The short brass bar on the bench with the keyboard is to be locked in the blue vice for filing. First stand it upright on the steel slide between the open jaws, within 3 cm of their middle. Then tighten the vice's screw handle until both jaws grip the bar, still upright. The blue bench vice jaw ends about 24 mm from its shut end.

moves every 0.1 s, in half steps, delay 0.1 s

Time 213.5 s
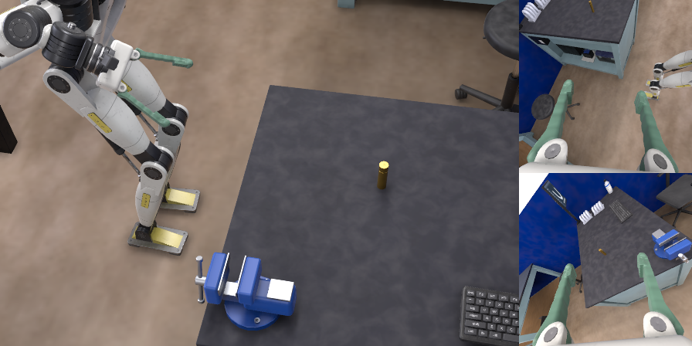C552 R442796532586550489465543417124e305784538 L470806776526573437406533499124e381777846

hold
R520514504500498504500
R551536510497498508500
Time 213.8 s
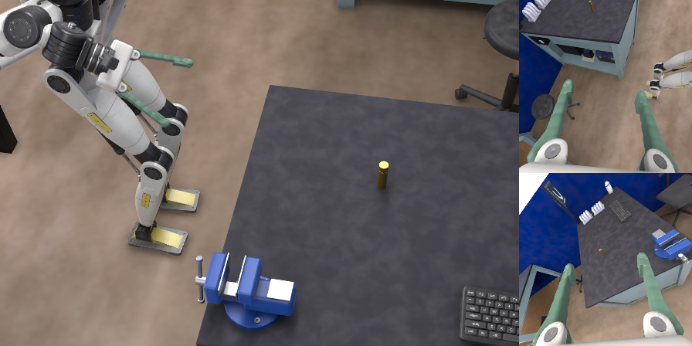C552 R443797532586550490465543417124e307783537 L470806776526573437406533499124e381777846

R577554514495496512500
R589560518495496513500
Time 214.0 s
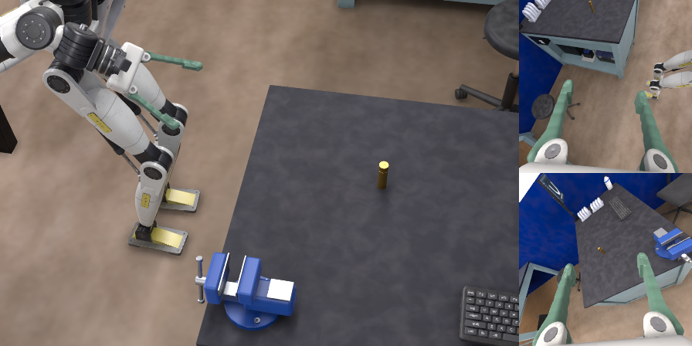C552 R451802534584554490464540416124e316782530 L470806776526573437406533499124e381777846

R587560517495496513500
R581556517495496513500
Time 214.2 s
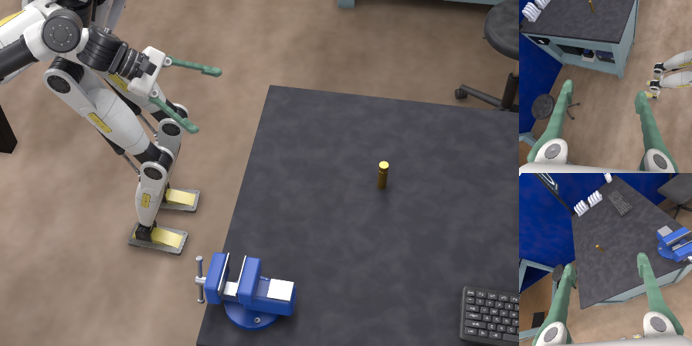C552 R460809536581558490463537414124e329782523 L470806776526573437406533499124e382777846

R575552516495496512500
R571548514495496512500
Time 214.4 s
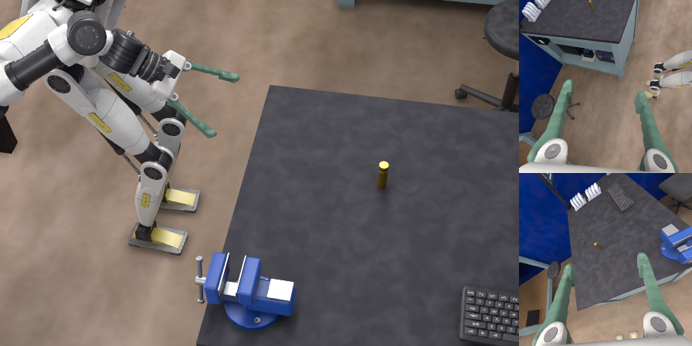C552 R470816538578562491463533413124e343787518 L470806776526573437406533499124e381777846

R569548513495496512500
R575552514495496512500e632562486
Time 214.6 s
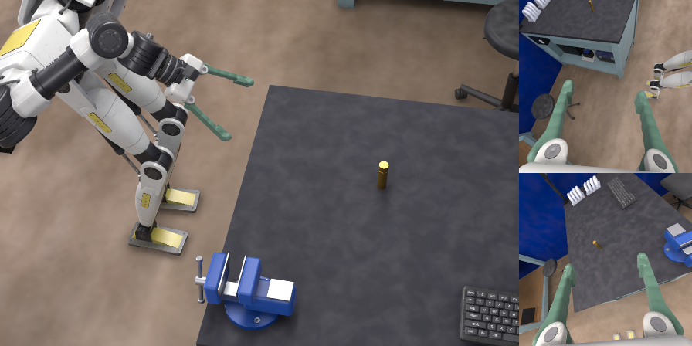C552 R476820539576565491464531412124e358795514 L470806776526573437406533499124e381777846

R583558517493496513500e627538498
R586558519493496513500e618516507
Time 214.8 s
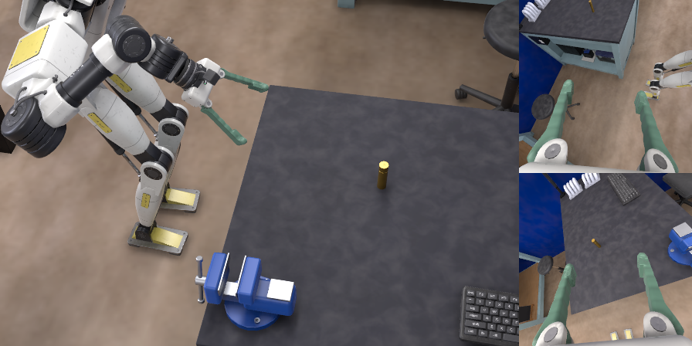C552 R487828541572569491464526410124e371799514 L470806776526573437406533499124e382778846

R588558520493496513500e609502514
R589560518495496513500e601492519
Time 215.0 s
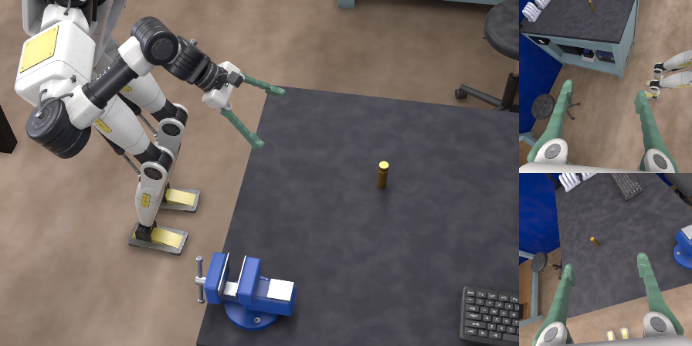C552 R497834543568573491465522409124e383800515 L470806776526573437406533499124e381778846

R589562518495496513485e594486522
R587562515493496513500e590482526
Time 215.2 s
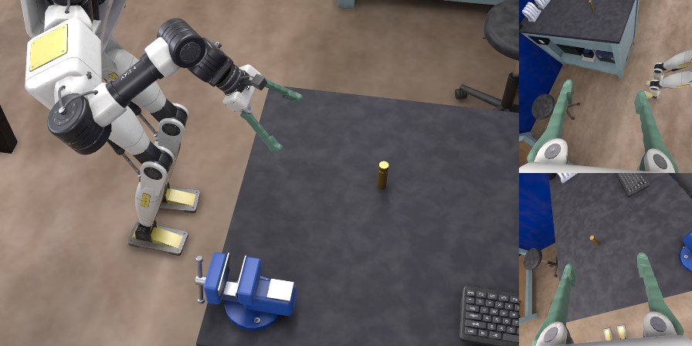C552 R504839544565575491465519408123e393799517 L470806776526573437406533499124e382778846

R587560515493496513470e589474532
R589558516495496513500e590480538
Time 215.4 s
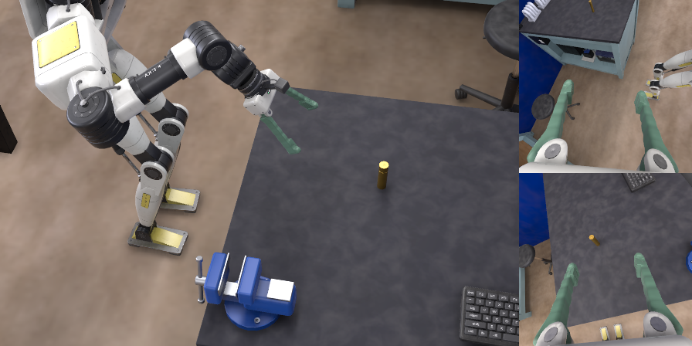C552 R513846546561579490466515407100e403796521 L470806776526573437406533499124e382778846

R589558516495496513478e596494546
R589562516495496513500e593506552
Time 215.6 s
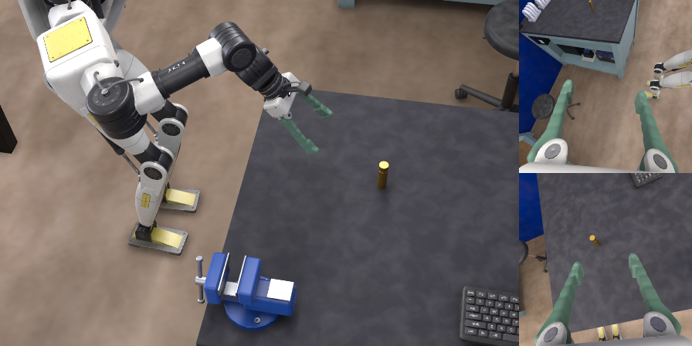C552 R522852548557582490467511406086e414795526 L470806776526573437406533499124e382778846

R589562516495496512476
R589560516493496511500
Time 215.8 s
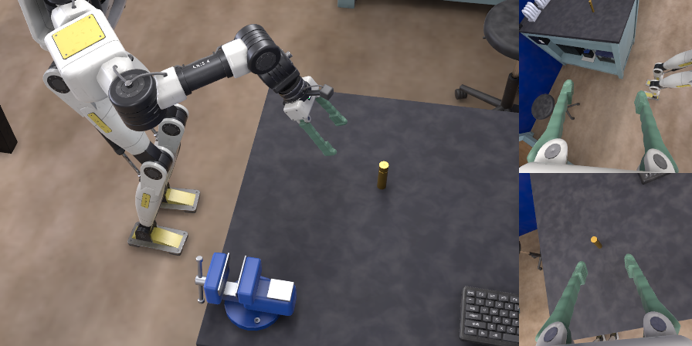C552 R534860550551585489468507405064e424796532 L470806776526573437406533499124e381777846

R587562517493496513500
R581556515495498512500e587498586
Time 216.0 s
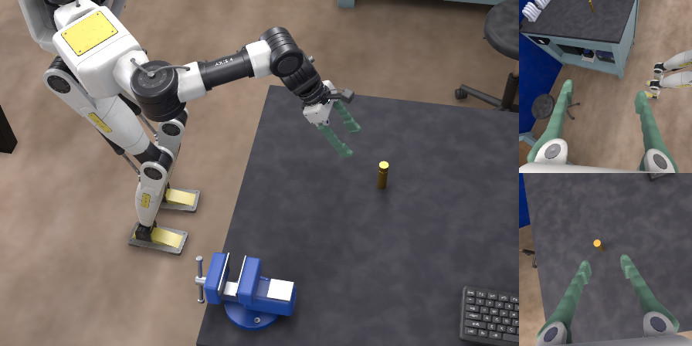C552 R541865552548587488470504405062e435797541 L470806776526573437406533499124e382777846

R573550512495498510500e575494587
R556532506e555496568
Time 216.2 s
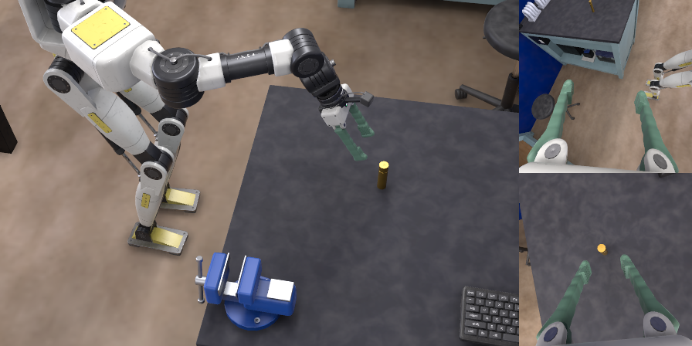C552 R549871553544589487470501404062e443796550 L470806776526573437406533499124e382778846

R532518501
R513506495500500498500
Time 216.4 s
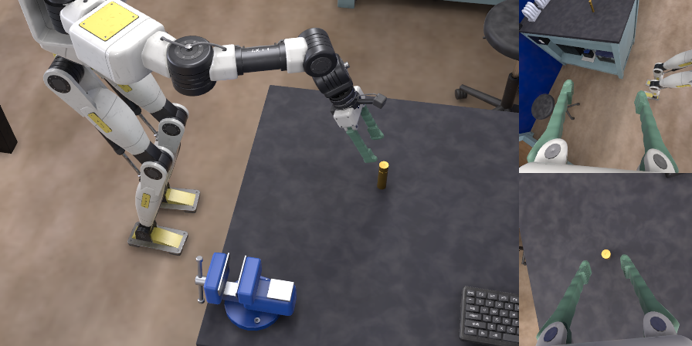C552 R553873554544589487471500404062e447796555 L470806776526573437406533499124e382777846

hold
hold
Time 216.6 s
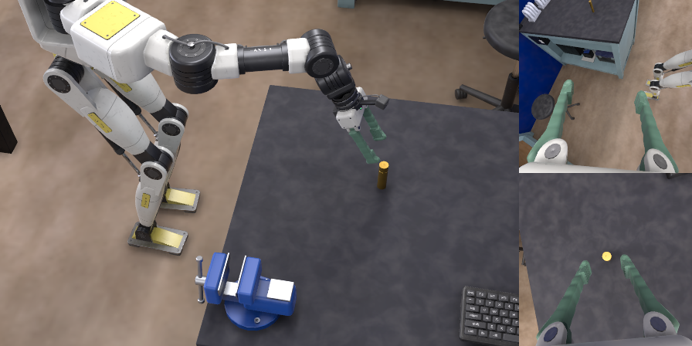C552 R553873554544589487471500404062e447797556 L470806776526573437406533499124e381777846

R502500500
hold
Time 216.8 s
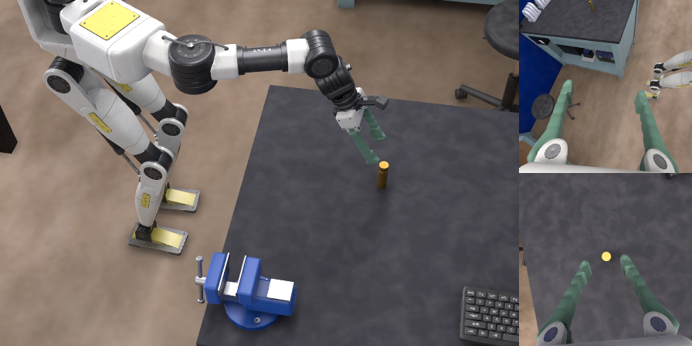C552 R553873554544589487471500404062e447797556 L470806776526573437406533499124e381777846

R508514497
R517534492
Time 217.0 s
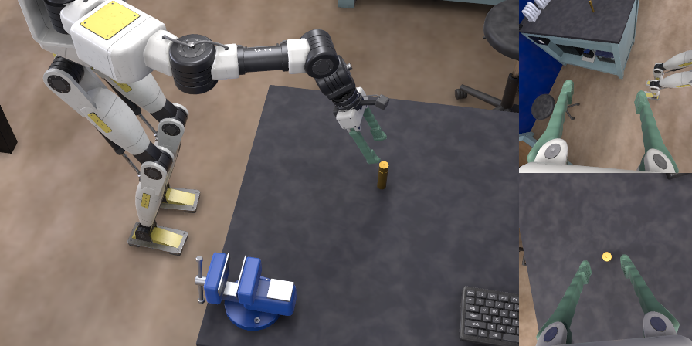C552 R554874553544589487471500404062e448797556 L470806776526573437406533499124e382777846

R525552491
R529554491
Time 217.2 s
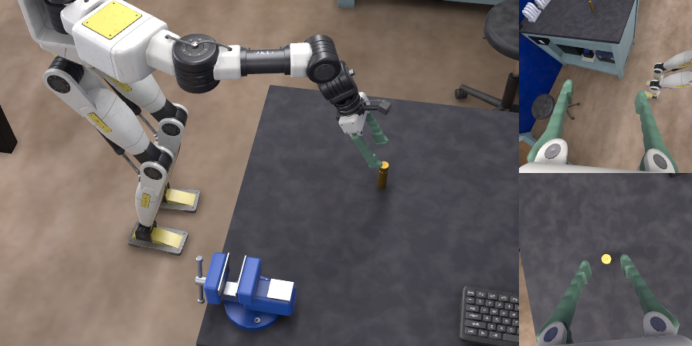C552 R556879552544589487471501404062e450800560 L470806776526573437406533499124e382777846

R525548493
R519534496
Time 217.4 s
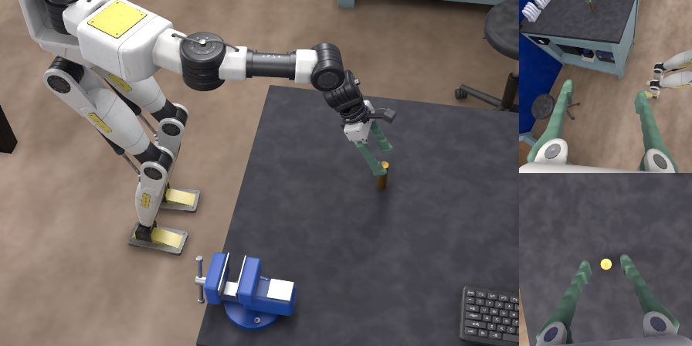C552 R559885551544589487471501404062e453803565 L470806776526573437406533499124e382777846

R508520497
hold
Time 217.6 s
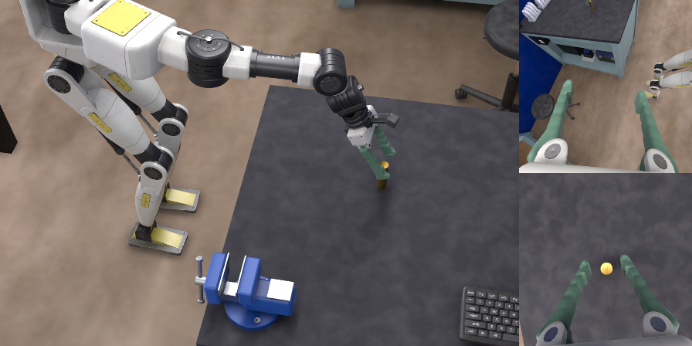C552 R560887551544589487471500404062e454804568 L470806776526573437406533499124e382777846

hold
R502500498498500500460
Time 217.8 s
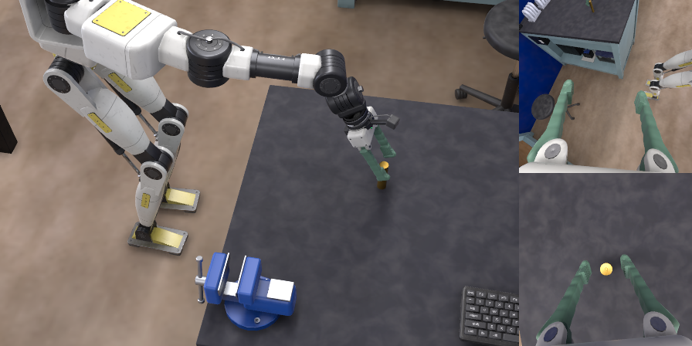C552 R560887551544589487471500404062e454804568 L470806776526573437406533499124e382777846

R502500500500500500460
R502500502500500500460
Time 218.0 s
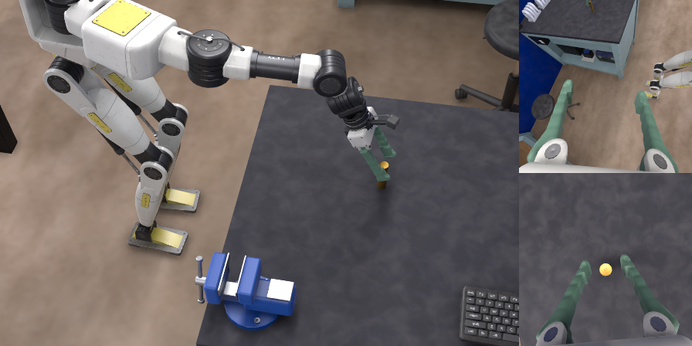C552 R560888551544589487471500404052e454804569 L470806776526573437406533499124e382777846

R500498500500500500460
R500498500500500500461
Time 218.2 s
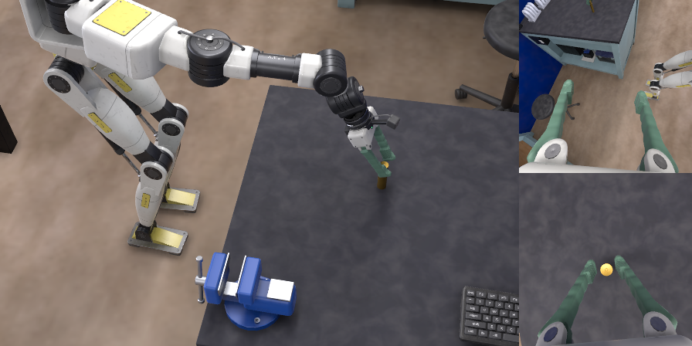C552 R560887551544589487471500404025e455804569 L470806776526573437406533499124e382777846

hold
hold
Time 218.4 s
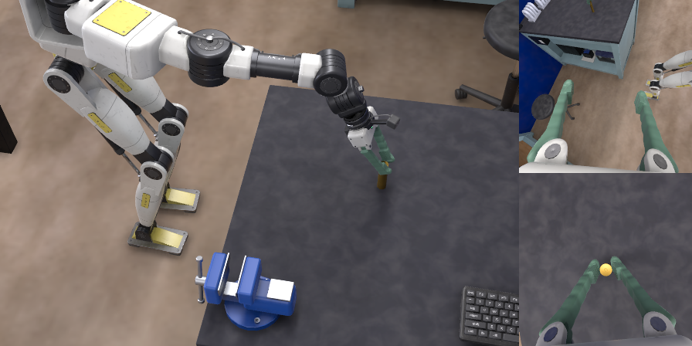C552 R560887551544589487471500404023e455804569 L470806776526573437406533499124e382777846

hold
hold
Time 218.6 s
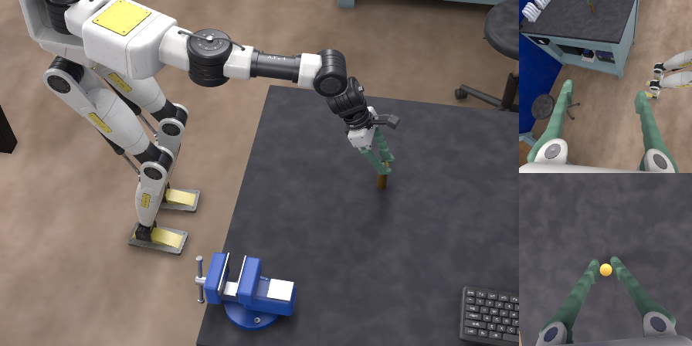C552 R560887551544589487471500404023e455804569 L470806776526573437406533499124e382777846

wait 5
R484470484500502500500
R465442468500506500500
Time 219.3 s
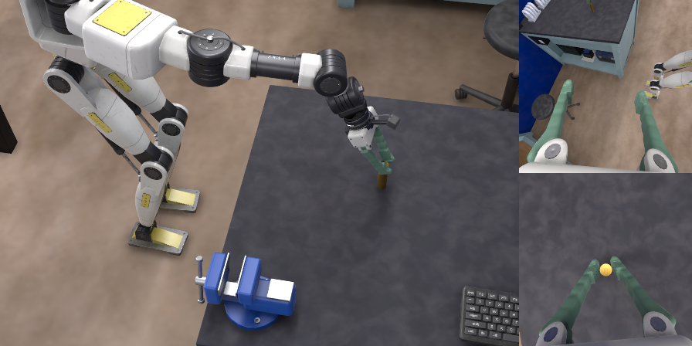C552 R560887551544589487471500404023e453803566 L470806776526573437406533499124e382778846

R451420454500508500500
R443418454500510500500
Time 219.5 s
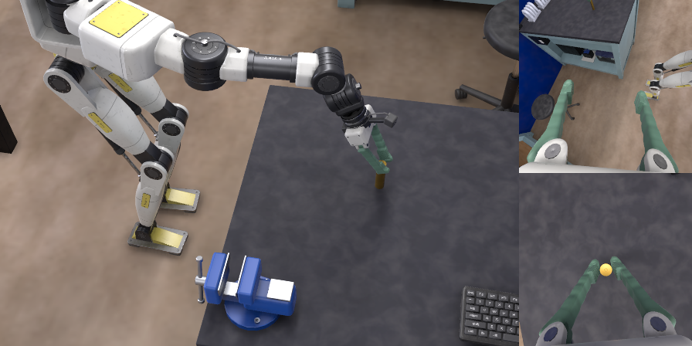C552 R556880547543589485468500405023e448799557 L471806776526573437406533499124e381777846

R439418447500510500500
R438424445502510500500
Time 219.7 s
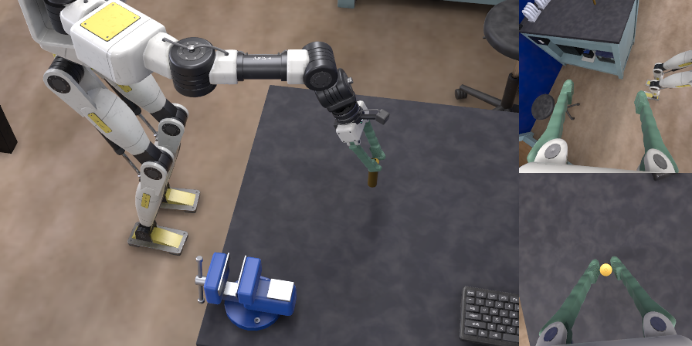C552 R548869540543589483464500407023e443795549 L470806776526573437406533499124e381777846

R434432441502512500500
R430438436500512500500
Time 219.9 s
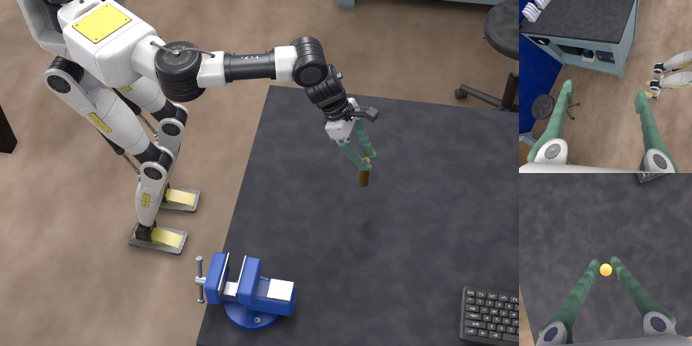C552 R541862534543589482460500408023e436792543 L470806776526573437406533499124e382778846

R425446432500512502500
R423452431500510502500e439468451
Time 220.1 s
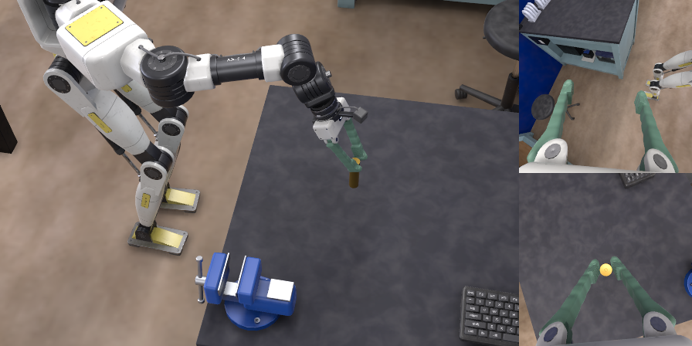C552 R536858529542588480457500410023e430789537 L470806776526573437406533499124e382778846

R421460431500510500500e431464450
R419468429500512500500e427466454
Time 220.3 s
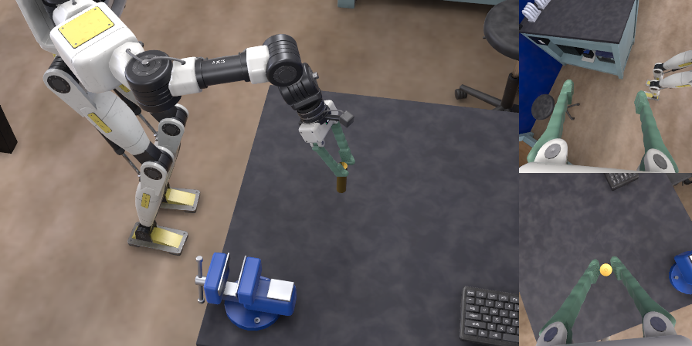C552 R527853521541589478454500411023e422786531 L470806776526573437406533499124e382778846

R417476427502512500500e428476458
R417484427502510502500
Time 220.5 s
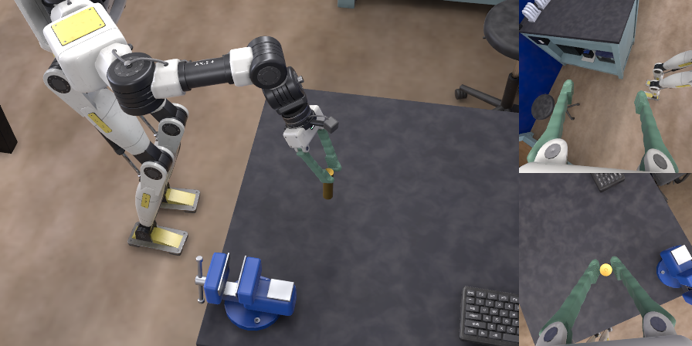C552 R519850514540589477450500414023e414783527 L470806776526573437406533499124e382778846

R417492427500510500500
R418496425500512500500
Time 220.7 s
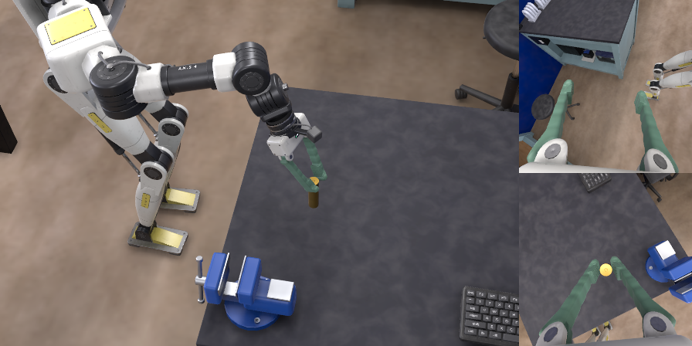C552 R507849504539589475446500416023e406783523 L470806776526573437406533499124e382777846

R416500425500512500500
R417500427500512502500
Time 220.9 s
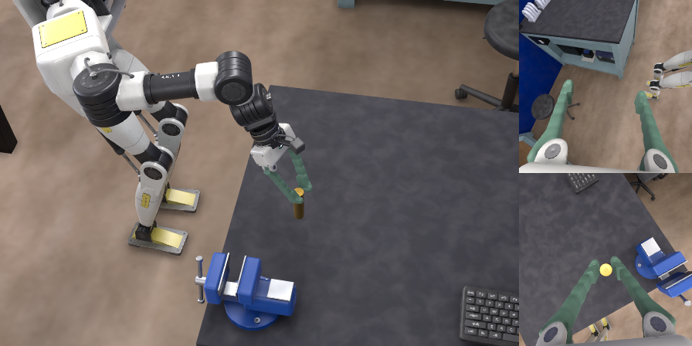C552 R501849498538589474443500418023e398785520 L470806776526573437406533499124e382778846

R417500427500510502500
R417498427500510500500
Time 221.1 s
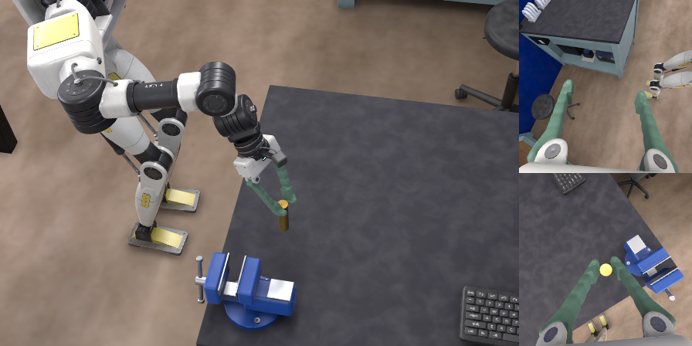C552 R492849490537589472439500420023e391786517 L470806776526573437406533499124e382778846

R416500425500512500500
R417500427500512500500
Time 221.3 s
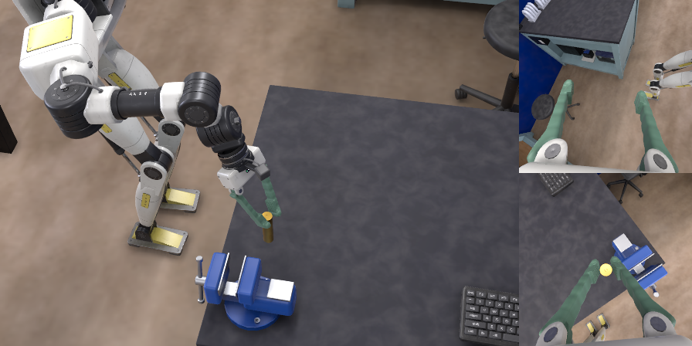C552 R483849482536589471437500423023e384788516 L470806776526573437406533499124e382778846

R425500434500510500500
R436500443498508500500
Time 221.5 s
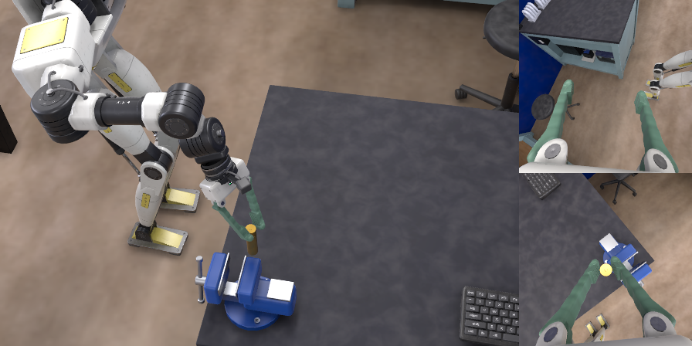C552 R474850474534589470433501425023e378789515 L470806776526573437406533499124e381778846

R458498463
R480498482
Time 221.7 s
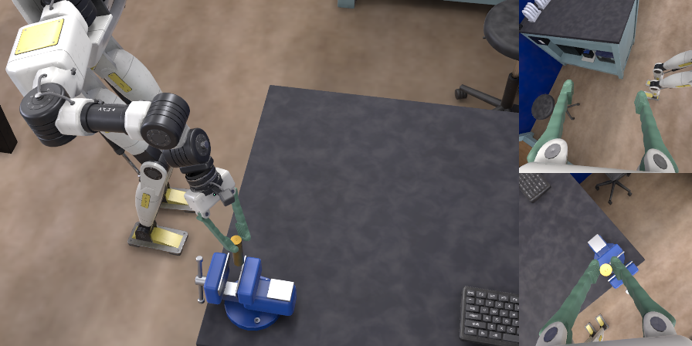C552 R468850468534589468431500427023e374790514 L470806776526573437406533499124e381777846

R494498495
R500498500
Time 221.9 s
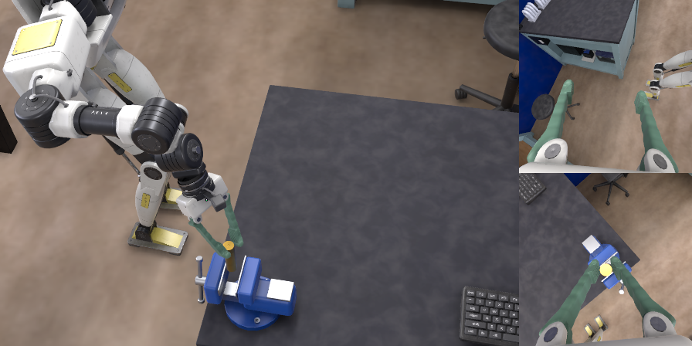C552 R466850467534589468431500427023e374790514 L470806776526573437406533499124e382777846

hold
hold
